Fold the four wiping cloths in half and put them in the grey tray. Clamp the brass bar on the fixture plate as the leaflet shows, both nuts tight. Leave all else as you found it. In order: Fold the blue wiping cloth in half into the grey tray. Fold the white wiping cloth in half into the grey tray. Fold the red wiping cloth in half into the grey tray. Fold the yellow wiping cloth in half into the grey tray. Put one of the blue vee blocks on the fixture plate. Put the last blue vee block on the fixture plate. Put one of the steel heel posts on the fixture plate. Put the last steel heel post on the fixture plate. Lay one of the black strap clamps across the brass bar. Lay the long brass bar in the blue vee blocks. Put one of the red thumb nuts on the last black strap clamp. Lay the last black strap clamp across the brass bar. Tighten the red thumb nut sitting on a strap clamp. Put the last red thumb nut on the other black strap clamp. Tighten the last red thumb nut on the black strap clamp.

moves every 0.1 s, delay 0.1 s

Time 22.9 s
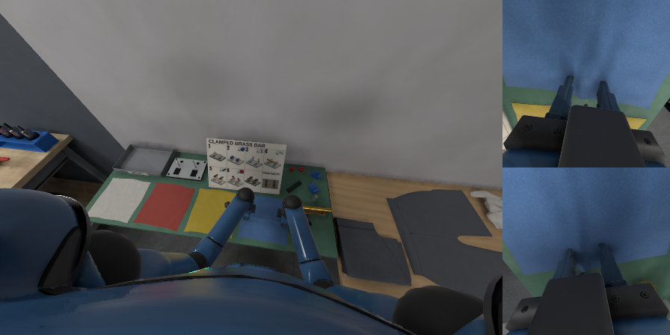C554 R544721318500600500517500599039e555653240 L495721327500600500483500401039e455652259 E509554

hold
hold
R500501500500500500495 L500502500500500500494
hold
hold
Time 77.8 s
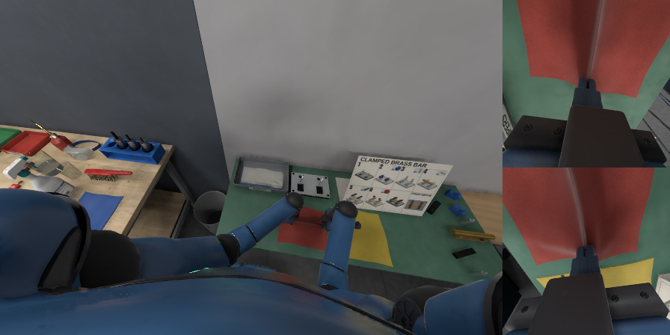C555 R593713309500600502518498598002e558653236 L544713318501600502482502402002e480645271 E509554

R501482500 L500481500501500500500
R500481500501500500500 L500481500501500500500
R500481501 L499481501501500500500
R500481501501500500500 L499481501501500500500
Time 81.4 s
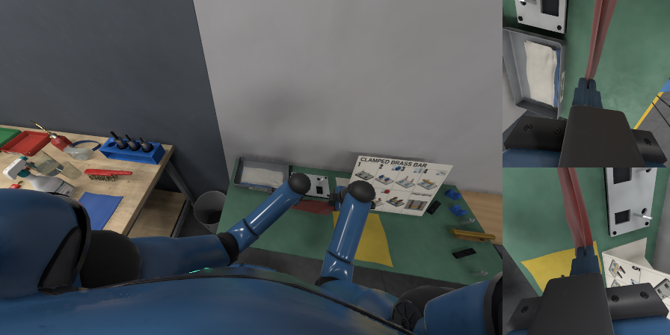C555 R591678325504597524515476596002e560652243 L543678332504597524485525404002e480645272 E509554

R479499507502500499500 L479499506502500500500
R473499508502500499500 L473499508502500500500
R470498509502500500500 L469498510502500500500
R468498510503500500500 L468498511502500500500
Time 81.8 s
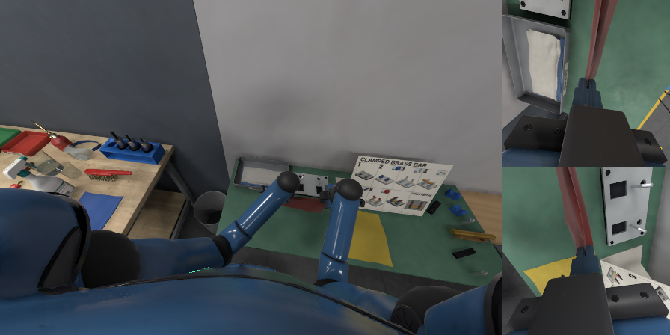C555 R581678328505596526515473595002e559653242 L533677335504596526485527405002e474647270 E509554

R468499511 L468499510503500500500
R469499510502499500500 L468499510
R469498510503499500500 L468498511502499500500
R469498510503500500500 L468498511503499500500
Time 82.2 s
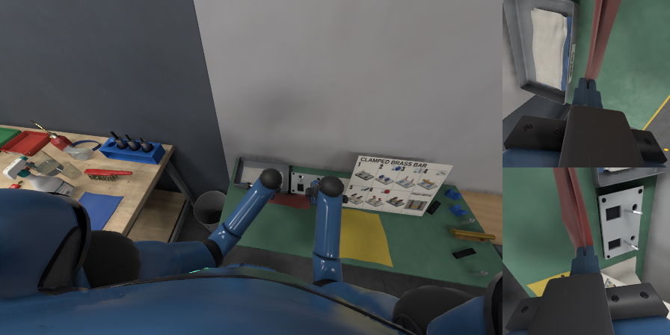C555 R568677332505595529514470594002e557653242 L519677340505596529485530406002e467649268 E509554

R468498511502500500500 L468498510503500500500
R469498511502500500500 L470499511503500500500
R472499513502500500500 L471499513
R475499516503500500500 L475498516503500500500
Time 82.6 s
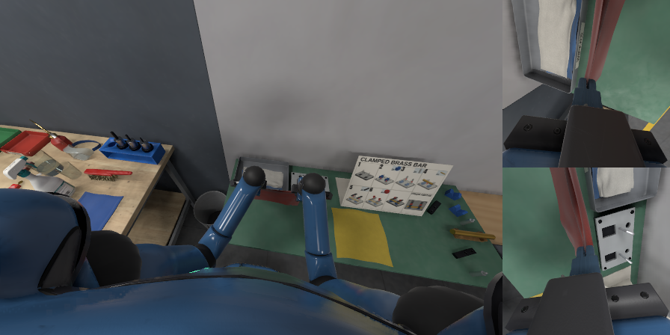C555 R554676337505594533514467593002e556652244 L505676345505594533486533407002e461651265 E509554

R478499518503500500500 L478499518503500500500
R482498521503500500500 L481499521503500500500
R485499523503500500500 L484499523504500500500
R486499524504500499500 L486499524504500500500
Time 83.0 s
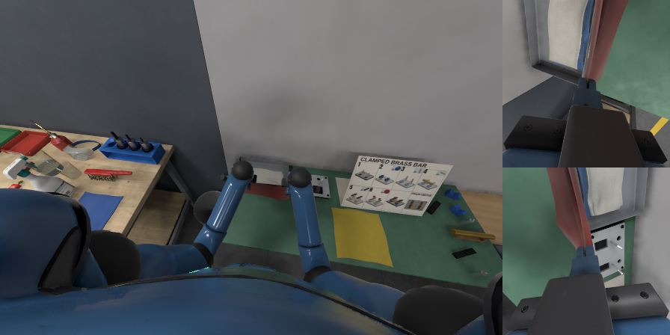C555 R545676346506593536514463592002e554651250 L496676353506593537486537408002e458651266 E509554

R487499524504500499500 L487499525504500500500
R489499524503500500500 L489499525503500500500
R492499525503500500500 L491499525503499500500
R496500526503500499500 L495499526504499499500
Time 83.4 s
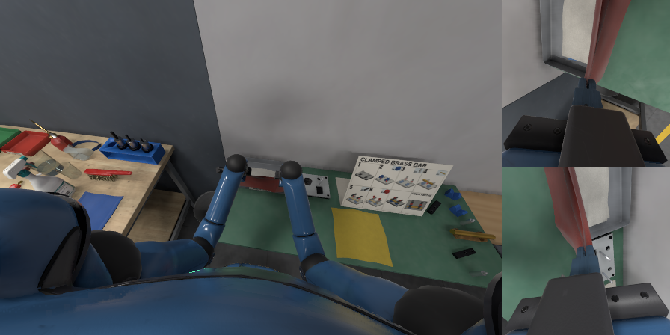C555 R539676357506591541514459590002e551649258 L491676364506591541486541410002e459650270 E509554

R499501527503500499500 L499501526504500499500
R502500527504500500500 L502501527503500500500
R505500527504500500500 L504501527503500500500
R505501527503500499500 L505500527503500500500
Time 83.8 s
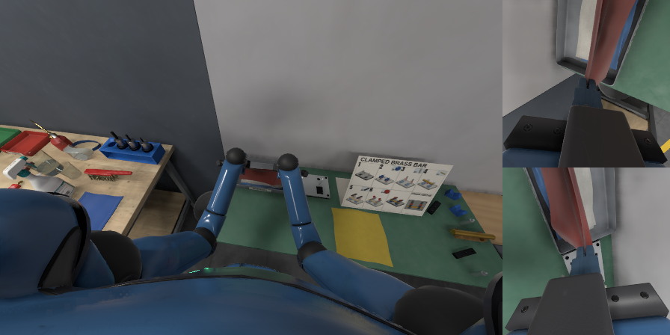C555 R539676369507589545514454588002e550647266 L491676376507589545487545412002e460648277 E509554

R504501527503500499500 L504500527503500500500
R504501526503500500500 L503501526503500499500
R504502524502500500500 L503503524503500499500
R504504520502500500500 L503504520
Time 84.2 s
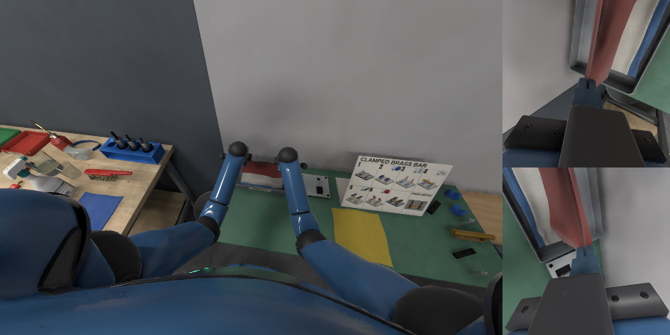C555 R541677380507587548513451586002e549643274 L492677388507587548487549414002e462645285 E509554

R503505517 L503505518
R503506515 L503505516501500500500
R503506515 L503506514
R503507514 L502507514
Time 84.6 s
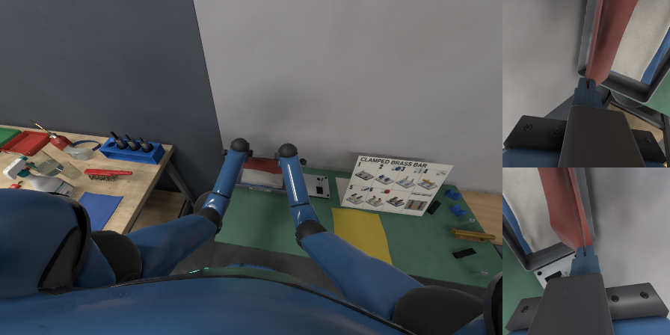C555 R542680388507587549513450586002e549640280 L494679396507587549487550414002e464641291 E509554

R502507514 L502507514
R502507514 L502507514
R502506514 L502507514
R502506513 L502506513
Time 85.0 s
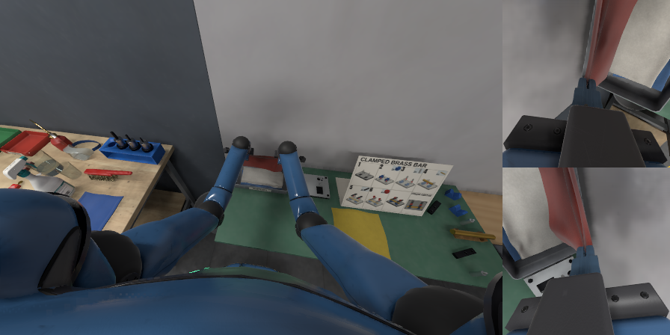C555 R543683395507587549513450586002e549636286 L495683402507587549487550414002e465638297 E509554

R502506512 L502505512
R502505510 L501505510
R502504508 L501504508
R501503506 L501503505
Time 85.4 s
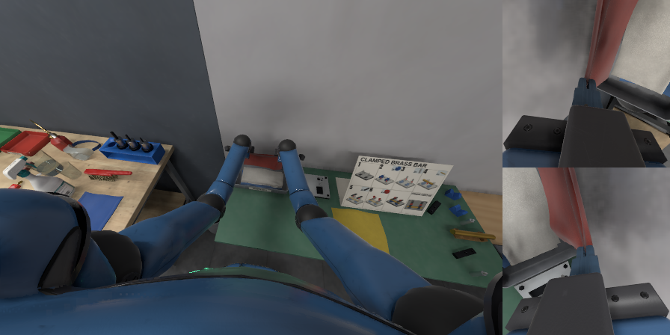C555 R544686400507587549513450586002e549632291 L495686407507587549487550414002e466634302 E509554

R501503504 L500502504
R501503504 L500503504
R501503504 L501504504
R501505503 L501505504
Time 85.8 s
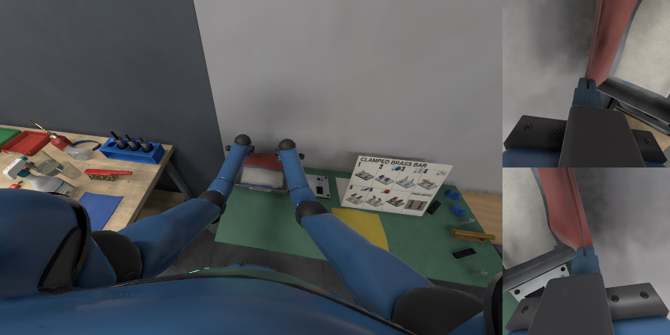C555 R544687402507587549513450586002e549630294 L496687410507587550487550414002e467633304 E509554

R500507501 L500506502
R500507497 L499507497
R499506493 L498507492
R498506489 L498506488
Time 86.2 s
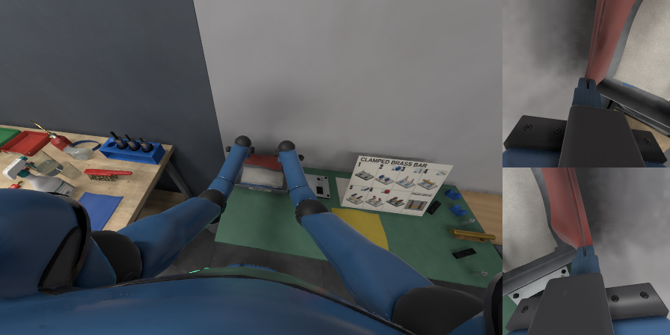C555 R544690402507587549513450586002e549629294 L496690409507587549487550414002e467632304 E509554

R498506485 L498505486
R498506484 L498507484
R498507485 L497507485
R498507485 L497507486
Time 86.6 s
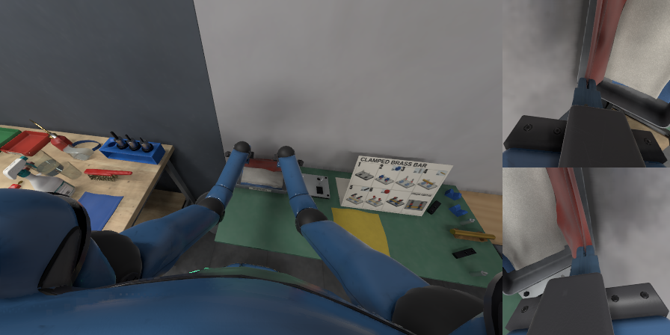C555 R544693396507587549513450586002e549634289 L495693403507587550487550414002e466636299 E509554

R497507485 L498507485
R497508486 L498507485
R498508486 L497508486
R498509486 L498509487
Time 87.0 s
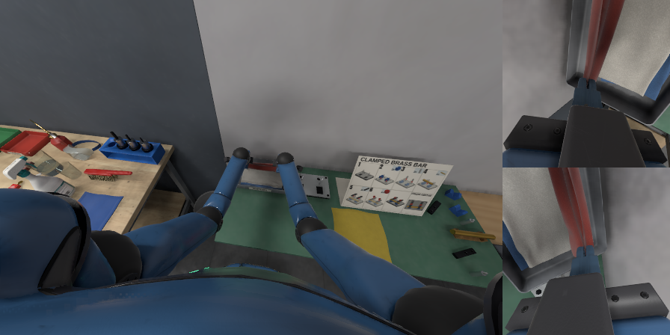C555 R542697390507587549513450586002e549638282 L494697397507587550487550414002e464641293 E509554

R498510487499500500500 L498510487499500500500
R499511488 L498511488498500500500
R499512489498500500500 L498513488
R498513489 L498513489499500501500
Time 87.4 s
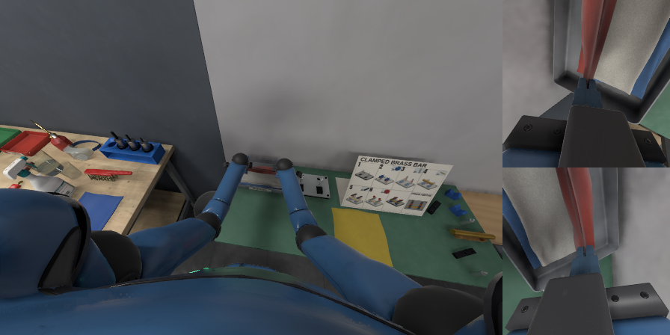C555 R542701384507587548513451586002e549641278 L493701392507587548487548414002e463643288 E509554

R498512489498500500500 L498512490498500501500
R499511490498500500500 L499512490
R499512491498500500500 L499511491498500500500
R499512492497500501500 L498511492497500500500
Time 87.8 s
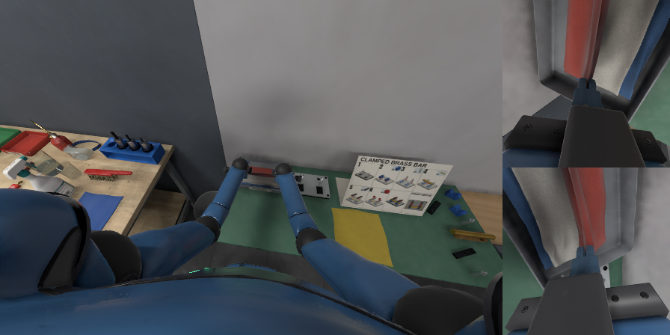C555 R541707380507589545513454588002e550643275 L492707387507589546486546412002e462645285 E509554

R499512493497500501500 L498512493497500500500
R499511493497500500500 L499512493497500501500
R499510492496500500500 L499510492496500501500
R499509491495500501500 L499508492495500501500
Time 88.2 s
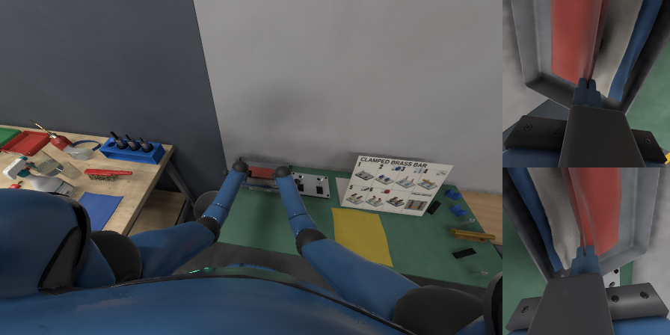C555 R540712376506591541514458590002e549643275 L492712384506591541486542410002e462645285 E509554

R499507491495500501500 L498506492494500501500
R499505492495500501500 L498504492495500501500
R499503493495500501500 L499504493495500501500
R499502495496500500500 L499503494496500501500
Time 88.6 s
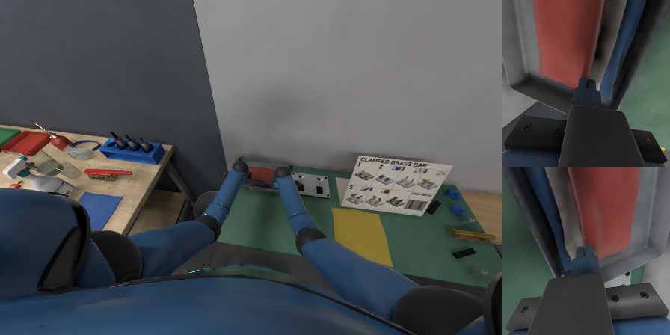C555 R540715373505594534514465593002e549642275 L491715380505594534486534407002e462644286 E509554

R500501497497500500500 L499501497497500500500
L500501498
L500500499
R500500500
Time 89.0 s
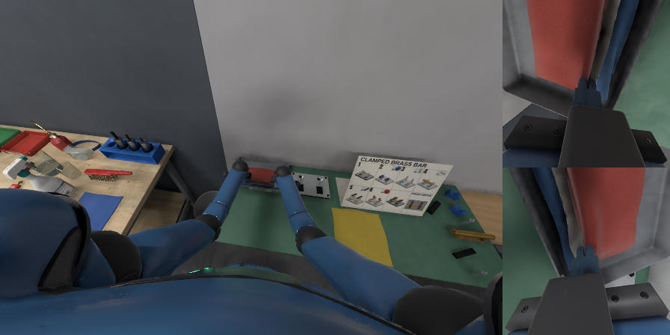C555 R540716372504595531514469594002e549642276 L491716379505595531486531406002e463644287 E509554

hold
R500500500500500500510 L500500500500500500510
R500499500500500500505 L500499500500500500505
R500499500500500500511 L500499501500500500511
R500499500 L500499501
R500499500500500500514 L500499501500500500512
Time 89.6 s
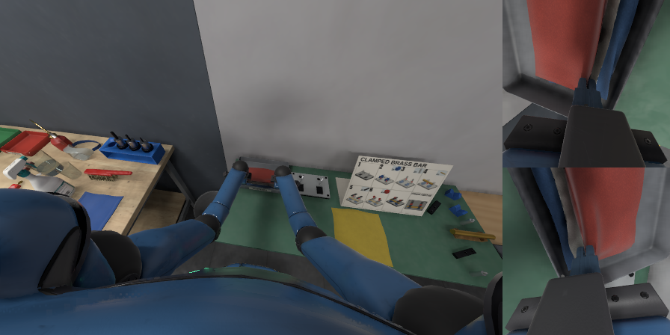C555 R540715372504595531514469594004e549642277 L491715379505595531486531406005e463644287 E509554

R500498501 L500498500
L500498500
R500498499 L500498499
R500496498 L500496499
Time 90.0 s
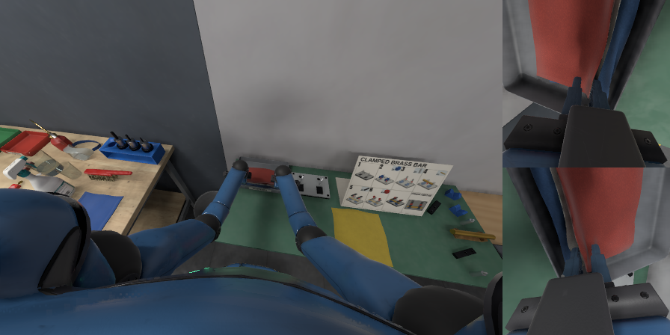C555 R540715372504595531514469594018e549642277 L491715380505595531486531406017e463644287 E509554

R500493497499500500500 L500493497
R499490496 L499490495499500501500
R499487495 L499488494
R499486494499500500500 L500486494499500500500
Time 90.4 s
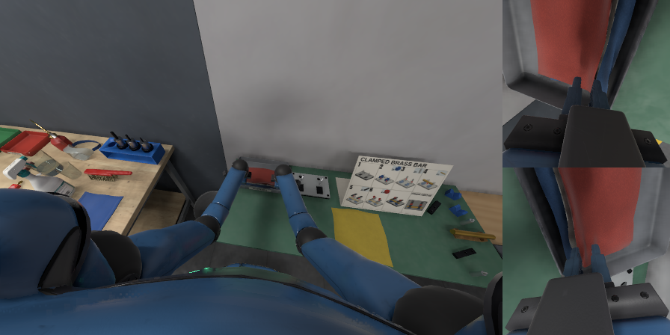C555 R540712371504595530514469594018e550642275 L491712378505595530485530406017e462644286 E509554

R500485492498500500500 L500484493498500500500
R501483491497500500504 L501483492497500500505
R503480489496500501500 L503481489496500501500
R505478487495500501508 L505478487495500501509
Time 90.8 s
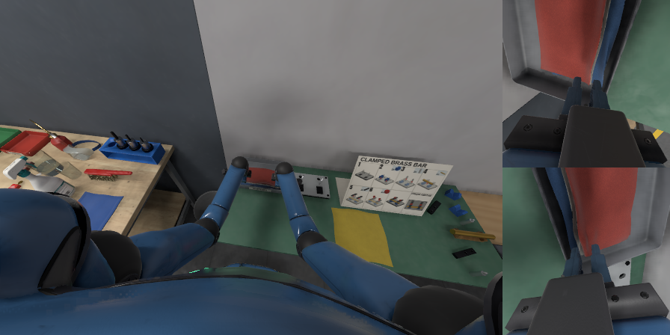C555 R540705368504596528514472595018e550644273 L491705375505596528485528405017e462645284 E509554

R507477486494500501500 L506476486495500501500
R506477486494500501500 L506476486495500501500
R505481489496500501500 L505481489495500501500
R503487492497500500500 L503487493496500500500
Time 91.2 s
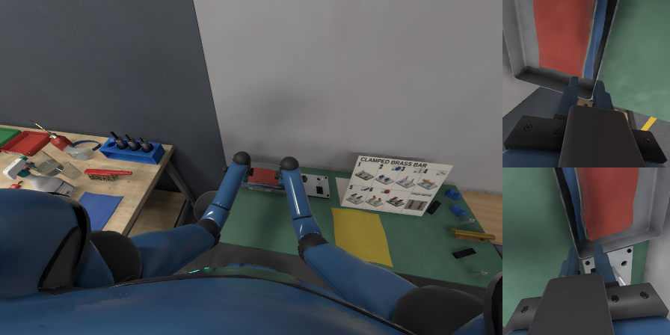C555 R542695362503598520515480597026e551645271 L493695369503598521485521403026e463646283 E509554

R502493496 L501493496
hold
hold
hold
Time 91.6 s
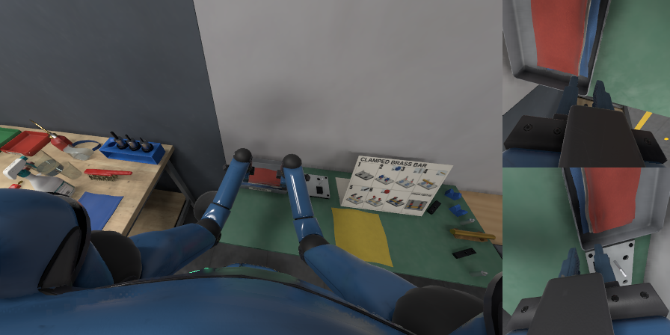C555 R543692360503598518515482597026e552645271 L494692367503598517485518403026e463645283 E509554

R502500496499500500503 L503500496500500500503
R506501492499500500505 L506500492499500500504
R511501485498500500500 L511501485498500501500
R515501479498500501508 L515501480498500501504
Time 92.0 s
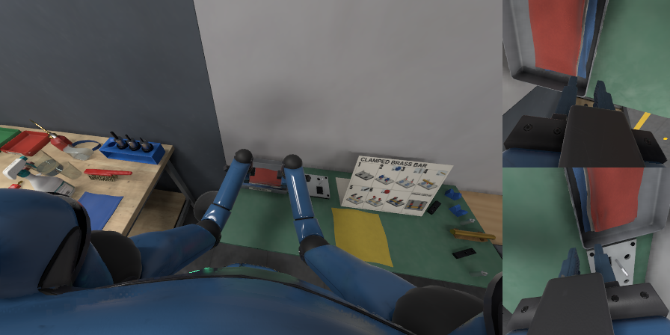C555 R544692358503599517515483597026e552645270 L495692365503599516485517403030e463645282 E509554

R519502474497501501500 L518502474497500500500
R521503471497500500503 L521502470497500500500
R521502470497500500500 L522502469497500501500
R522502469496500501503 L522502470496500501505
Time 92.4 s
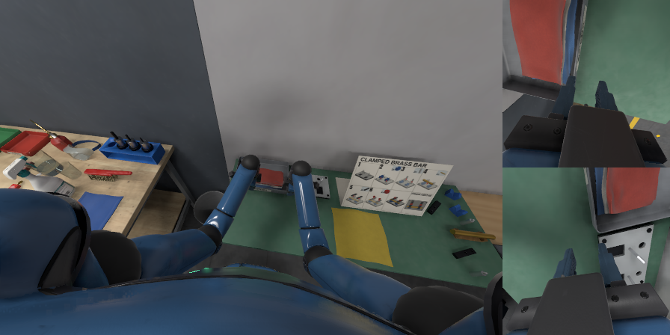C555 R552693347502599513515487598037e555649261 L503693355502599513485513402034e465647278 E509554

R522503469496500501500 L522503470496500500500
R523503471496500500500 L523503471496500500500
R524504473497500500500 L524504472497500500500
R526505475497500500503 L525505474497500500504
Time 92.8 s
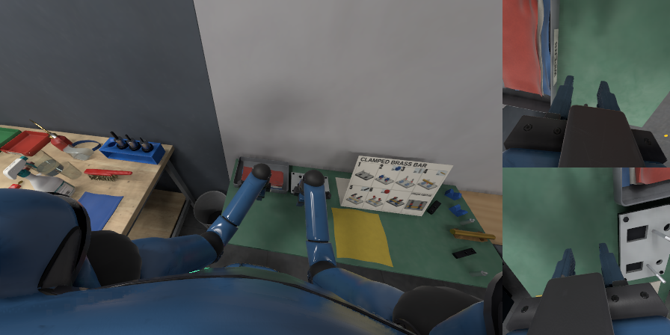C555 R562694334501600508515492599040e557651252 L513694342501600508485508401039e467648273 E509554

R528506477497500500500 L528505477497500500500
R529506480 L530506479
R531507482498500500500 L531507480498500500500
R531508482 L531507482498500500500
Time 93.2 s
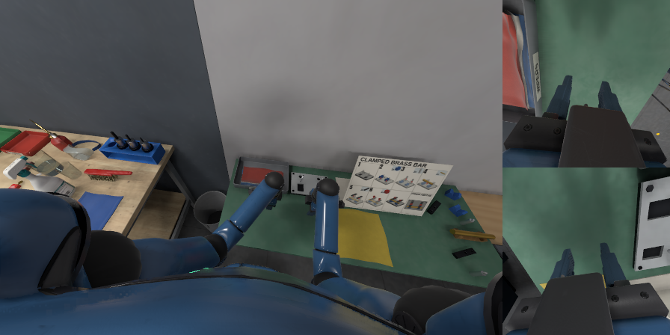C555 R574696324500600504515496599043e559652245 L525696331501600504485504401043e470648271 E509554

R531508482498499500500 L532507482498500500500
R531507482498499499503 L531507482498499500503
R528506484 L527506484
R523505486499500500500 L523505486499500500500
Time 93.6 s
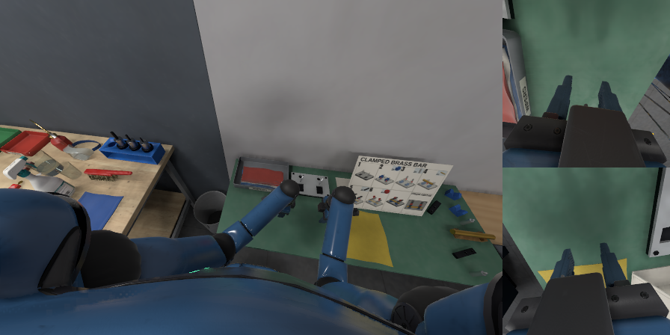C555 R588700316500600502514498599043e559653242 L539700323500600501486501401043e477646272 E509554

R516504490499500500500 L517504490
R510502494 L510502494
R505501497 L504501497
L501500499
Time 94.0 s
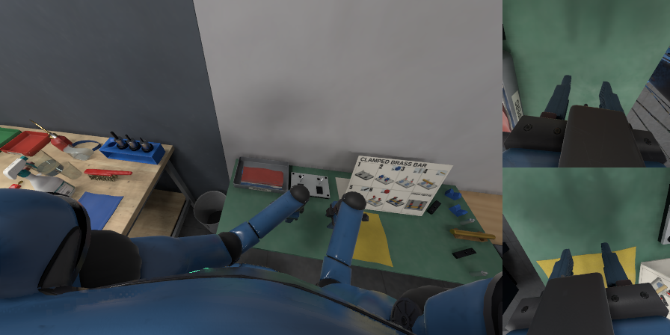C555 R595702312500600501514500599046e560653241 L547702319499600500486500401046e482644272 E509554

hold
hold
B500498500
B500492500
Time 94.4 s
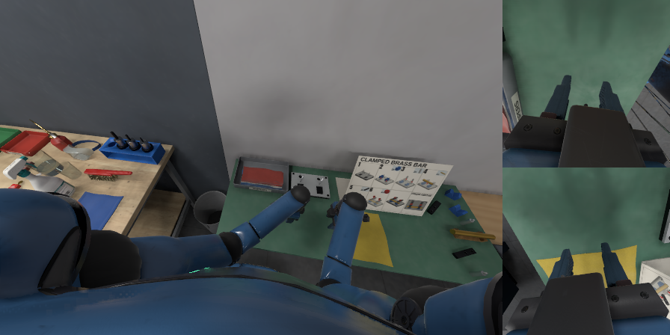C555 R596702311500600500514500599046e560653240 L547702319500600500486500401046e482644272 E509554

B500483500
B500475500
R504501500 B500468500
B500461499
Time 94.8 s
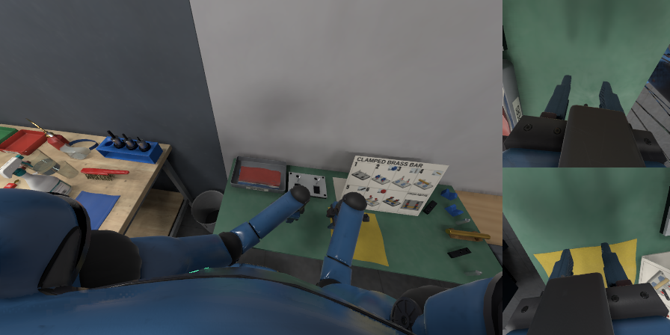C555 R597701311501600500514500599046e562653240 L548702318500600500486500401046e484644272 E509554

B500455499
B500451500
B500449500
B500449500
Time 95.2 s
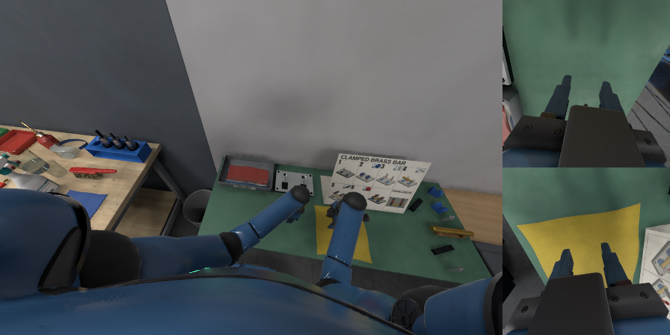C555 R596702312500600500514500599046e560653241 L547702319500600500486500401046e482644272 E509554

B500449500
B500450500
B500454499
B500459499
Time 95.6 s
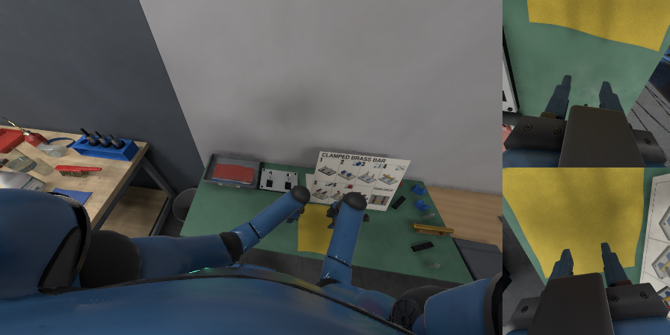C555 R596702312500600500514500599046e560653241 L547702319500600500486500401046e482644272 E509554

B500465500
B500472500
B500480500
B500489500
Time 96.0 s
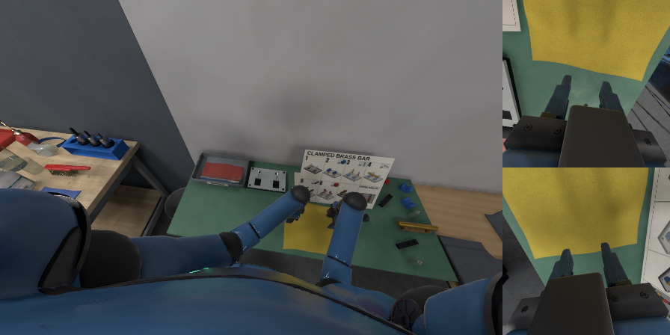C555 R595702312500600501514500599046e559653241 L546702319500600500486500401046e481644272 E509554

hold
hold
R498503500 L498503500
R499508499 L499509499
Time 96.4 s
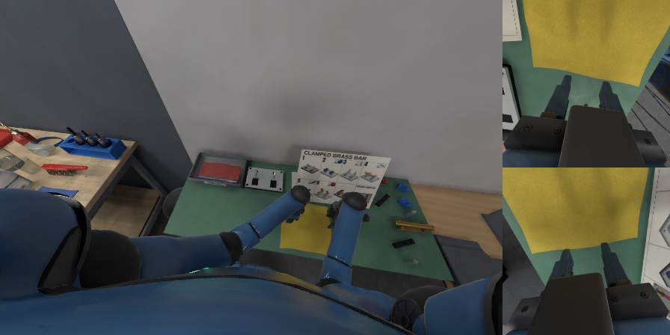C555 R596702312500600500514500599046e560653241 L547702319500600500486500401046e482644272 E509554

R501516497 L501516497
R501522496 L501521496
R500524496 L500524496
R499524496 L498525497
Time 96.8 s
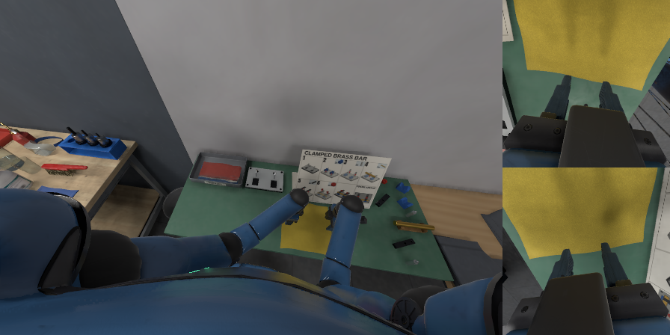C555 R596708311500600500514500599046e559653240 L547708318500600500486500401046e481644272 E509554

R498521496 L498522498
R499517497 L499517498
R500512499 L500512498
R500508500 L500508499
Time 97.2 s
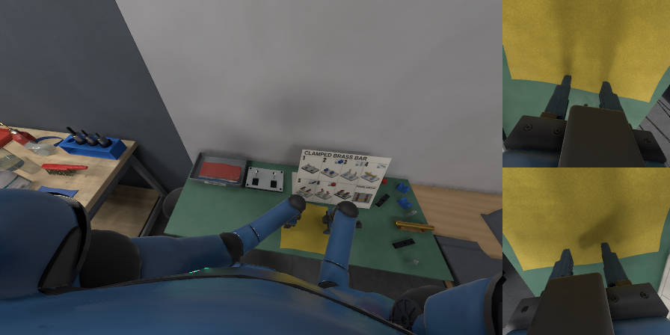C555 R596718309500600500514500599046e559653238 L547718317500600500486500401046e483644272 E509554

R500505500 L500505500
R500504500 L500504500
R500503500 L500503500
R500502500 L500502500
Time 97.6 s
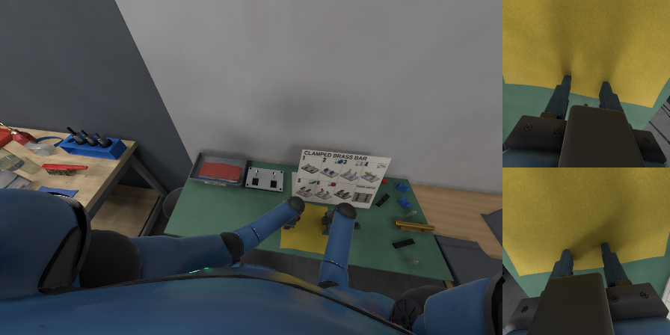C555 R595721309500600500514500599046e559653239 L546721316500600500486500401046e482644272 E509554

L500501500500500499497
R500500500499500500497 L500501500500500499496
R500500500499500500490 L500502500500500500509
R500501500500500500497
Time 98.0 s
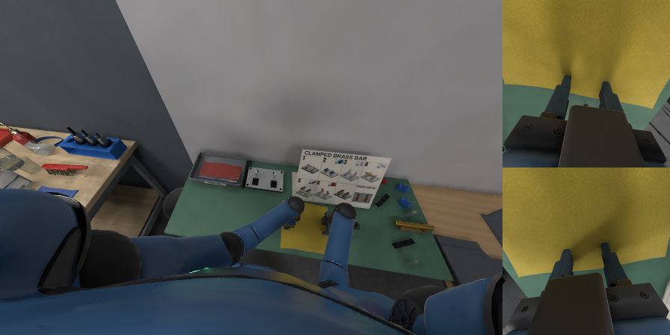C555 R596721309500600500514500599046e559653239 L547721316501600500486500401046e483644272 E509554

hold
hold
R500500500500500500509
hold
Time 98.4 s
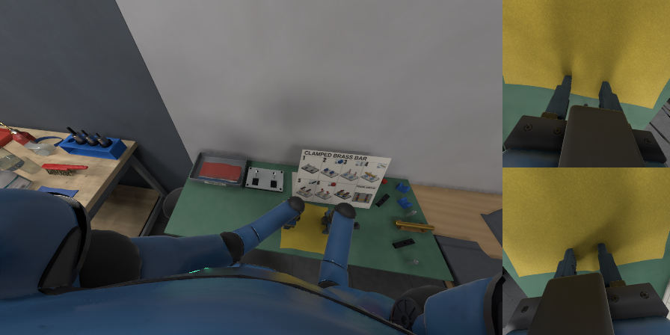C554 R596721309500600500514500599036e559653239 L547721317500600500486500401045e483644272 E509554

hold
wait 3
R500500500500500500493 L499501500500500500493
hold
hold
